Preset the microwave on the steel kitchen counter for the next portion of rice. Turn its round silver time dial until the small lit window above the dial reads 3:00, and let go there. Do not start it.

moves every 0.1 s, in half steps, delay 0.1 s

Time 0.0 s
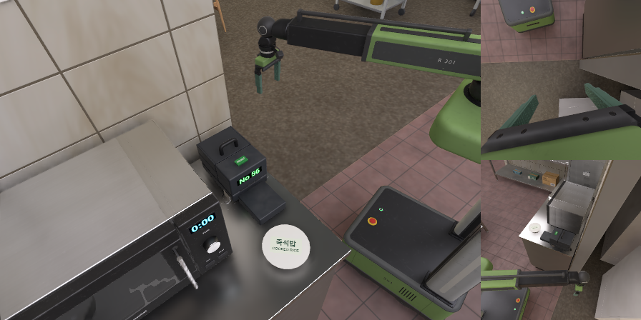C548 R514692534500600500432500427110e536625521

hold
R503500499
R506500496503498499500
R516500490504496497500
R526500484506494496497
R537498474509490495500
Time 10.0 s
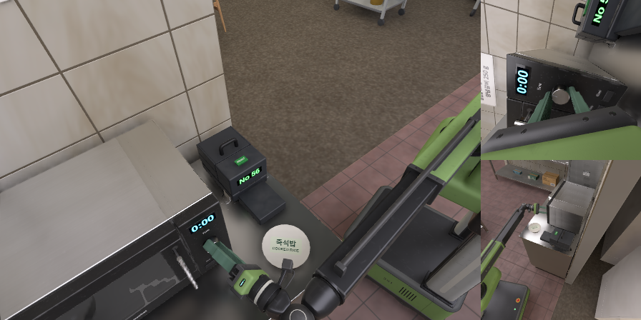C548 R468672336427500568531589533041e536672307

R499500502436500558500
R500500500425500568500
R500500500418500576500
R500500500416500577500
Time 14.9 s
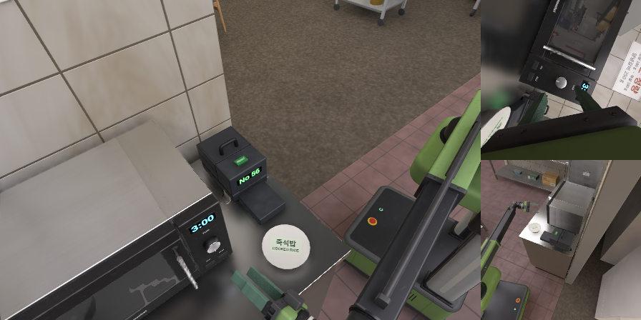C548 R488672317427500569459419457065e553672290

hold
hold
hold
hold
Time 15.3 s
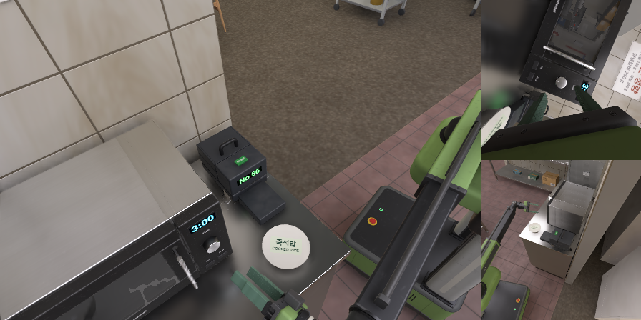C548 R488673317427500569459419457065e553672290

hold
hold
hold
hold
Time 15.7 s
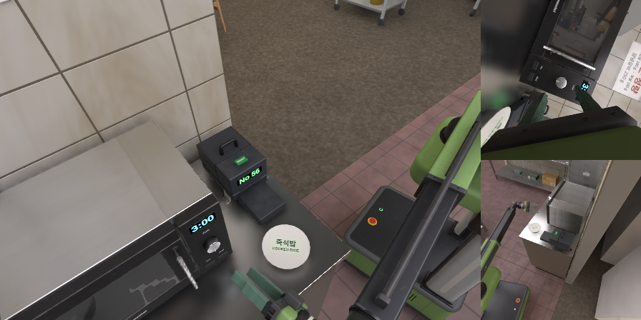C548 R488672317427500569459419457065e553672290

done
